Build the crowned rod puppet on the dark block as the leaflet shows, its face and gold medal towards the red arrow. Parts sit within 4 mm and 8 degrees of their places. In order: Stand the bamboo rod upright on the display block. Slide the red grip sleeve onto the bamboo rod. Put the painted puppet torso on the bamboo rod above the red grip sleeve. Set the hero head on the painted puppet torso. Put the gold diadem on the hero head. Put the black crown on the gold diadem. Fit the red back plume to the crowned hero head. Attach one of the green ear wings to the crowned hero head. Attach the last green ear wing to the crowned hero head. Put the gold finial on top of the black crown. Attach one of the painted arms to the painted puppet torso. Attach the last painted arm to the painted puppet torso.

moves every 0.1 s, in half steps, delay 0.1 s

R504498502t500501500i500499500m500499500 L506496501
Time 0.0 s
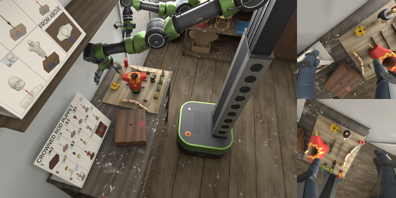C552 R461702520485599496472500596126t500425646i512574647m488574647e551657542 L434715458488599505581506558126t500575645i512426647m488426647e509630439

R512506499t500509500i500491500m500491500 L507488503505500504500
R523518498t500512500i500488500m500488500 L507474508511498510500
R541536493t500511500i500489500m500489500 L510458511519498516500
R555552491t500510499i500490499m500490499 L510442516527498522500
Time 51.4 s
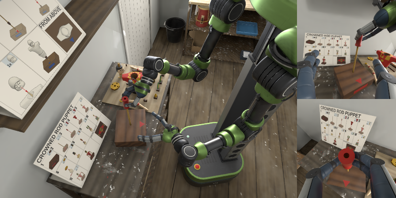C552 R468705402428567481472497596020t500481644i512517646m488519646e567712464 L495712372410509543543500590126t500575645i512426647m488426647e615716371

R503606504
R504606502
R504606502
R504606502
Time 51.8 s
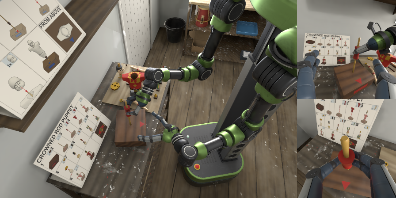C552 R468724402428567481472497596020t500481644i512517646m488519646e575714468 L495712372410509543543500590126t500575645i512426647m488426647e615716371

R504604502
R502596501
R502586501
R502566501
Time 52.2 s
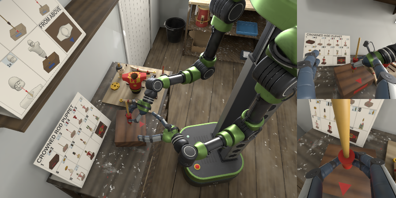C552 R468741402428567481472497596020t500481644i512517646m488519646e579715470 L495712372410509543543500590126t500575645i512426647m488426647e615716371

R504546502
R504522502
Rm500480491
R502502501
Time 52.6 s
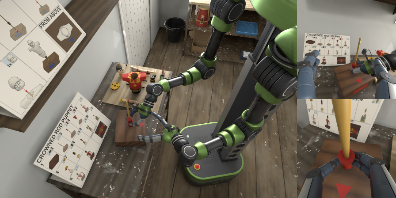C552 R468750402428566481472497596020t500481644i512517646m488519646e580715471 L495712372410509543543500590126t500575645i512426647m488426647e615716371

hold
hold
R502498501
hold
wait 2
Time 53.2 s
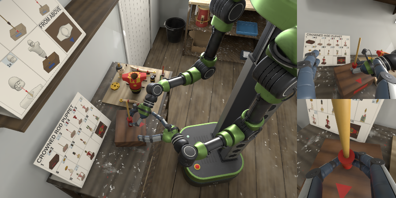C552 R468750402428567481472497596020t500481644i512517646m488519645e580715471 L495712372410509543543500590126t500575645i512426647m488426647e615716371

Rt500516495i500486495m500483494
Rt500507498i500494498m500493498
Rt500499500i500501500m500501500
Rt500499500i500502500m500502500
Rt500497500i500503500m500503500
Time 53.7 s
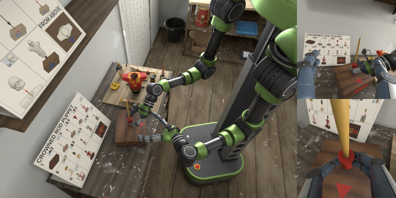C552 R468750402428567481472497596021t500480645i512517646m488519646e580715471 L495712372410509543543500590126t500575645i512426647m488426647e615716371

Rt500497500i500504500m500504500
Rt500491500i500510500m500508500
hold
hold
